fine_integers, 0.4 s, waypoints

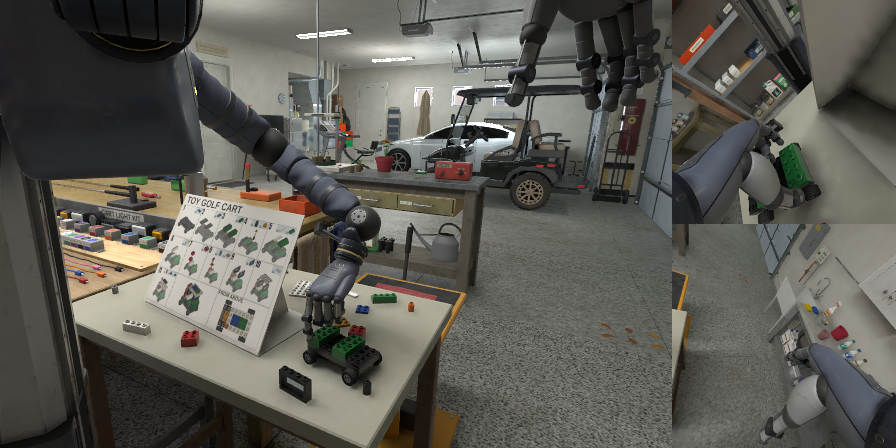R 442 -316 485, 0 0 -100, 100 0 0, 96, tips 15 -12 123, 21 106 124, 4 106 125, -13 107 122, -28 104 102. L 349 60 63, 1 -1 -100, 89 46 0, 49, tips 15 -3 124, 15 -90 125, 7 -43 74, -10 -41 66, -21 -39 60. Base. Camera 83 -595 458, 39 89 -25, 92 -40 1
44210,-31555,48533,-22207,-22214,1,9600,1493,-1204,12306,2112,10564,12424,394,10632,12533,-1255,10667,12163,-2816,10435,10223,34886,6038,6349,16333,26748,-30,4894,1499,-296,12412,1489,-9031,12530,658,-4350,7432,-986,-4063,6571,-2117,-3876,5959,0,0,0

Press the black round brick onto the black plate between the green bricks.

44212,-31555,48527,-22210,-22212,-3,9600,1492,-1200,12307,2112,10562,12425,393,10631,12533,-1256,10666,12164,-2816,10434,10224,34814,6038,6631,16333,26765,-36,5287,1499,4,12412,1489,-9531,12530,660,-4357,7364,-989,-4064,6586,-2087,-3880,5962,-1,1,-5
